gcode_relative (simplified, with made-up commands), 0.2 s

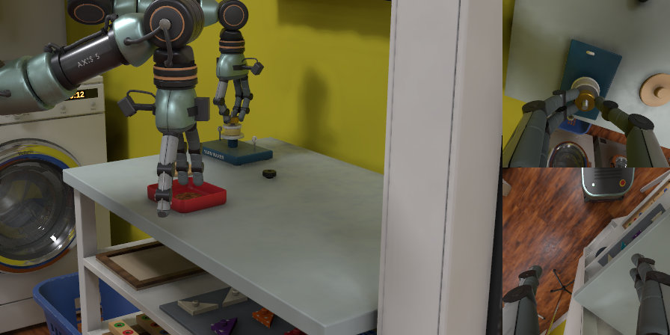R 518 -194 159, 0 0 -100, 0 100 0, 126, tips 0 -75 146, 12 74 147, -12 74 147. L 436 600 99, 0 0 -100, -46 -89 0, 20, tips 0 20 145, 12 -18 146, -12 -18 147. Base. Camera 816 -1285 503, -17 95 -27, 98 18 0

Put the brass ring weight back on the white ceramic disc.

T2 G91 G1 X0.9 Y0.4 Z-2.9 A0.0 B0.0 C0.0 S5.4
